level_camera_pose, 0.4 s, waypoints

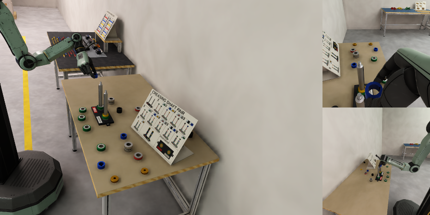R -372 664 1460, 52 85 1, 2 0 -100, 20, tips 20 28 148, 20 81 150, 8 54 76, -13 52 67. Base. Camera 947, 7 51 86, 99 -13 0
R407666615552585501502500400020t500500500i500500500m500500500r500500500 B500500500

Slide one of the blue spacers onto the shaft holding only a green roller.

R417673615552585501502500400005t502513498i502488498r500498501 B499500500
